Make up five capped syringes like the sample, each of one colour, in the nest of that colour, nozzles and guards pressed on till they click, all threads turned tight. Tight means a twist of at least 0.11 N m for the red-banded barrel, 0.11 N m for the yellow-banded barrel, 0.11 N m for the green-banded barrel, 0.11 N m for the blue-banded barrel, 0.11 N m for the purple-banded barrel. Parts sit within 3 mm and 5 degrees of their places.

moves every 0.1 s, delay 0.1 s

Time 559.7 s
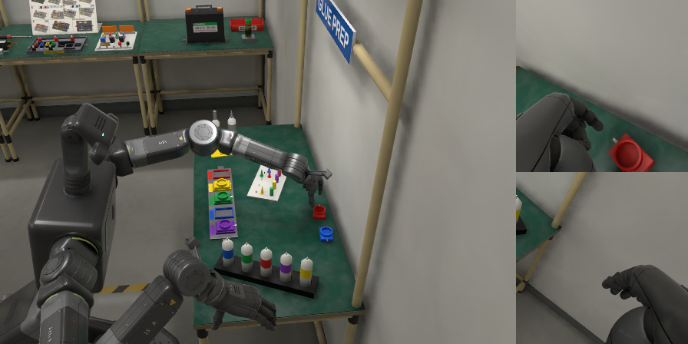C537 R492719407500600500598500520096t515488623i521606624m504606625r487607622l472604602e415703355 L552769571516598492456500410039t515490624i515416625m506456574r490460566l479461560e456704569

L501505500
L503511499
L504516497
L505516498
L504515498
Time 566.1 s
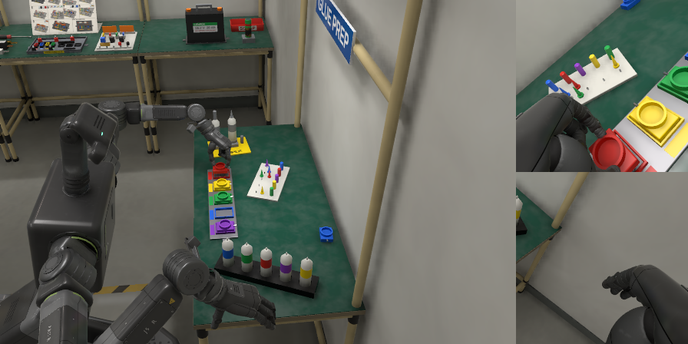C537 R492719407500600500598500520096t515488623i521606624m504606625r487607622l472604602e415703355 L463772627496598483403500523022t515479624i515429625m506455562r490457556l478458551e368716625

L501505499500498500500
L501512499500496499500
L501514499
L500511499
L500505499
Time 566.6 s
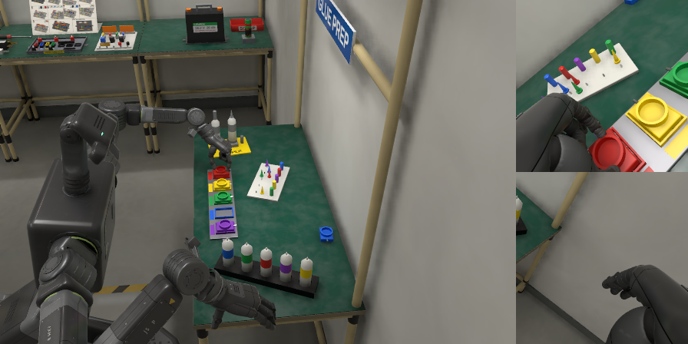C537 R492719407500600500598500520096t515488623i521606624m504606625r487607622l472604602e415703355 L464776626497598483402501520022t515479624i515429625m506455562r490457556l478458551e368716625

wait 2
Lt501491498i501509498
Lt500501500i500501500
Li500499500
Lt500501500i500499500
Lt500502500i500498500
Lt500503500i500498500
Lt500509500i500491500m500501504r500500503l500501503
Lt500511500i500491500m500501506r500501504
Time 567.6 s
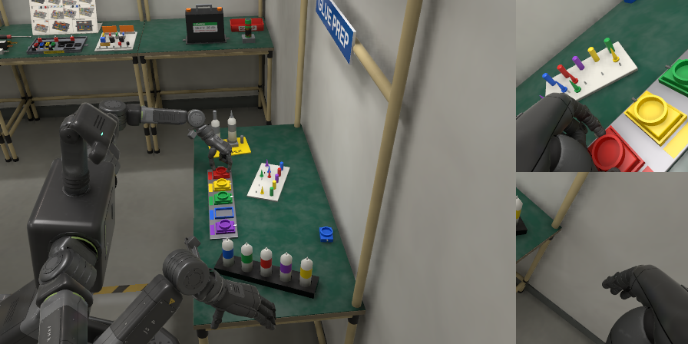C537 R492719407500600500598500520096t515488623i521606624m504606625r487607622l472604602e415703355 L464777626497598483402501520026t515482624i515426625m506455562r490457556l478458551e368716625

Lm500500507r500502507l501502506
Lt500502500m500500506
Li500499500m500500505r500500503l500500503
Lm500500504r500500502l500500502
Lr500500502
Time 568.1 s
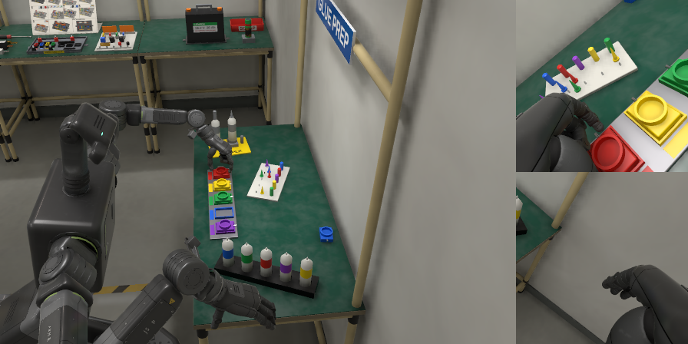C537 R492719407500600500598500520096t515488623i521606624m504606625r487607622l472604602e415703355 L464777626497598483402501520039t515491624i515417625m506456572r490459563l478461557e368716625

hold
L501494499r500500502l501500501
L502485498501501500500
L510478489503502500500
L521478477506504499500
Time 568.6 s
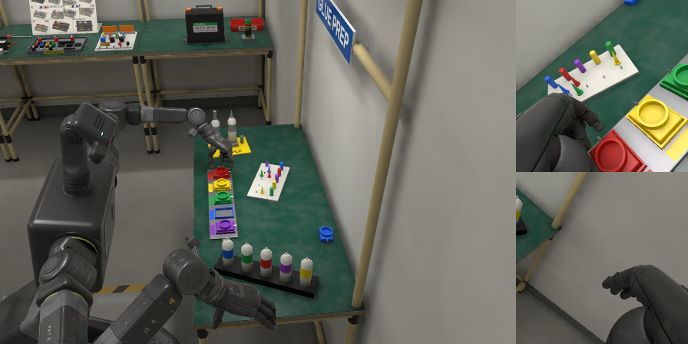C537 R492719408500600500598500520096t515488623i521606624m504606625r487607622l472604602e415703355 L465773625497599484402500521039t515491624i515417625m506456574r490459566l479461559e368716625

L534482464509506498500
L542487456510507497500
L546490452511508497500
L547492451511508496500
L546493452511507496500
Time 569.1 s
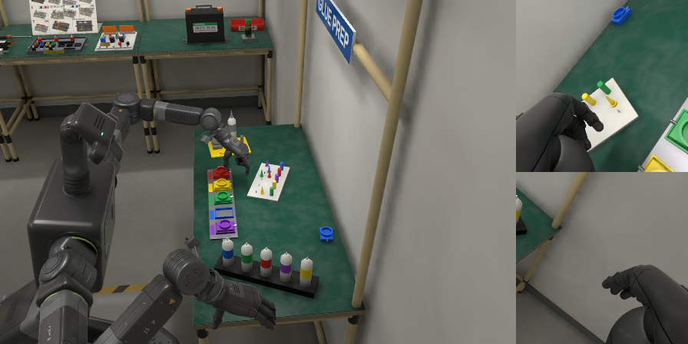C537 R492719407500600500598500520096t515488623i521606624m504606625r487607622l472604602e415703355 L485767605500600501405500532039t515491624i515417625m506456574r490459566l479461559e387708625

L546494451511507495500e555478488
L546495452511508495500
L545496453510508495500
L545497452510508495500
L546497452510508494500e553487470
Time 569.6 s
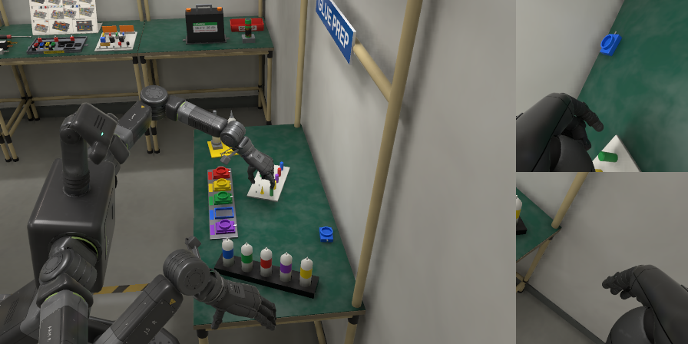C537 R492719407500600500598500520096t515488623i521606624m504606625r487607622l472604602e415703355 L506765585508598517410500543039t515491624i515417625m506456574r490459566l479461559e409700619

L545498453510507493500e552488465
L544499453510507493500
L544500453510508493500
L545500453510508493500
L545502454510507493500e542503451
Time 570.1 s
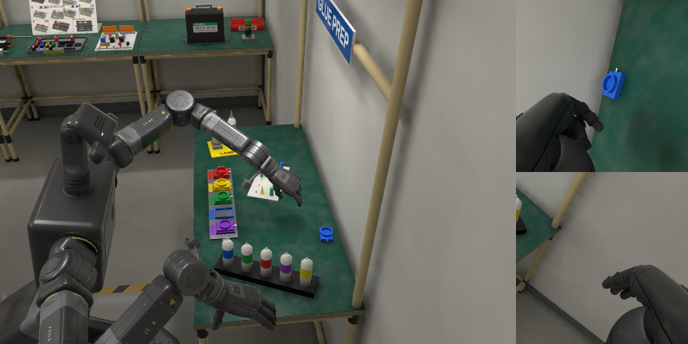C537 R492719407500600500598500520096t515488623i521606624m504606625r487607622l472604602e415703355 L532765559522592533417500556039t515491624i515417625m506456574r490459566l479461559e439696597

L544503455509507493500
L539503460508507493500
L533505467507506494500
L526505475506505495500
L519507482504504496500
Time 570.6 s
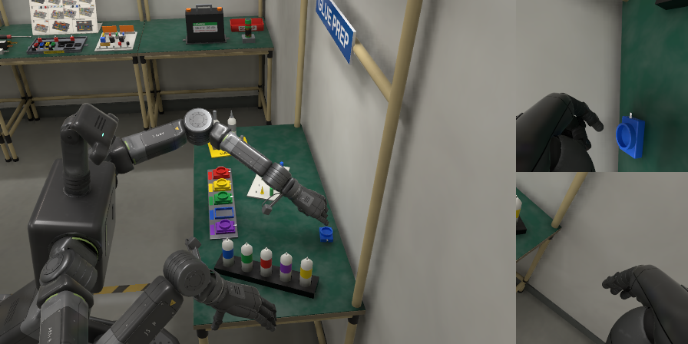C537 R492719407500600500598500520096t515488623i521606624m504606625r487607622l472604602e415703355 L552767540535584542424499564039t515490624i515417625m506456574r490459566l479461559e454701575

L511506490502502497500
L504503496
hold
hold
hold
hold
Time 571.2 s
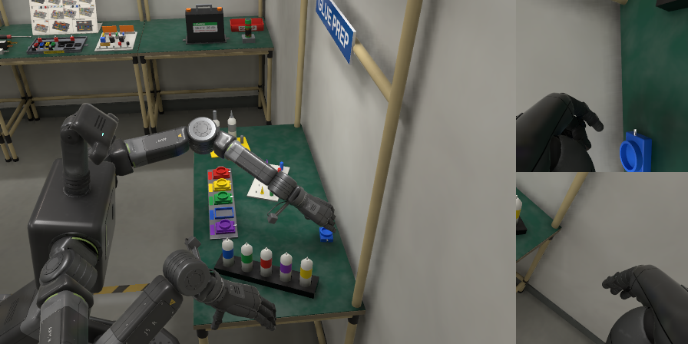C537 R492719407500600500598500520096t515488623i521606624m504606625r487607622l472604602e415703355 L555769537537582543425500566039t515491624i515417625m506456574r490459566l479461559e455704571

L499499502
L498499503
hold
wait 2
L501505503
L503511505
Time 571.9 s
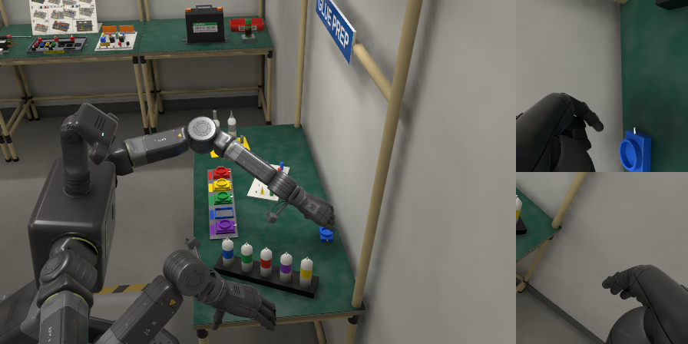C537 R492719407500600500598500520096t515488623i521606624m504606625r487607622l472604602e415703355 L555769538537582543425500566039t515491624i515417625m506456574r490459566l479461559e455704571

L504516507e503510494
L505516506501500499500
L504514506
L503513505
L502510505
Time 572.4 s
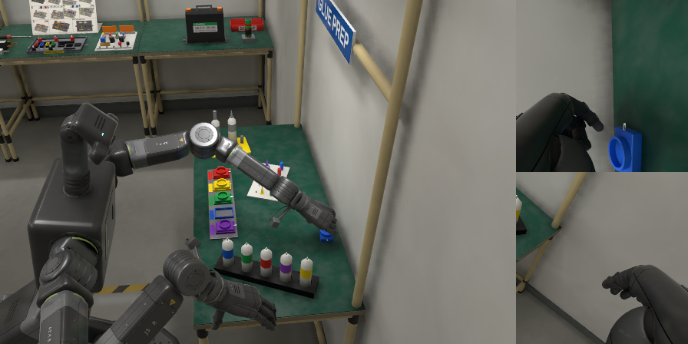C537 R492719407500600500598500520096t515488623i521606624m504606625r487607622l472604602e415703355 L557777540538582544425500566039t515491624i515417625m506456574r490459566l479461559e456709569

L501506503
L500503502
hold
hold
hold
